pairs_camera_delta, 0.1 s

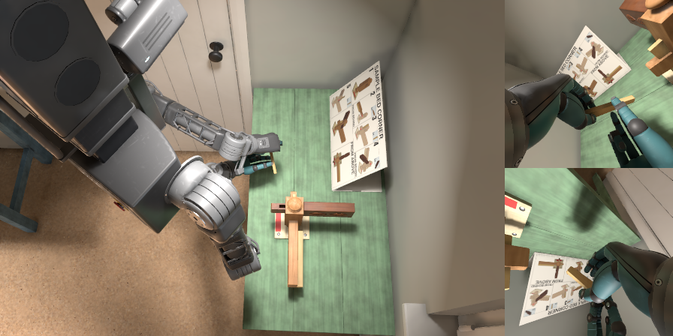R 59 -20 1614, 98 -18 -7, 2 -26 97, 35, tips 15 22 124, 24 72 125, 6 72 125, -10 40 64. L 63 -71 1589, 10 0 99, -98 18 10, 5, tips 15 -35 124, 24 -56 125, 7 -55 125, -10 -41 57. Base. Camera 2442, -4 -37 -93

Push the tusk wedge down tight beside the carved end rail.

R: position x=-31 y=+8 z=+3 rotation rx=+0.6 ry=-0.4 rz=+0.1 grip=+1 thumb thumb_x=+0 thumb_y=+0 thumb_z=+0 index index_x=+0 index_y=+0 index_z=+0 middle middle_x=+0 middle_y=+0 middle_z=+0 ring ring_x=+0 ring_y=+0 ring_z=+1 | L: position x=+1 y=+0 z=-4 rotation rx=+0.3 ry=+1.4 rz=+0.5 grip=-5 thumb thumb_x=+2 thumb_y=-16 thumb_z=-6 index index_x=-1 index_y=+8 index_z=-3 middle middle_x=-1 middle_y=+8 middle_z=-4 ring ring_x=+0 ring_y=+0 ring_z=+0
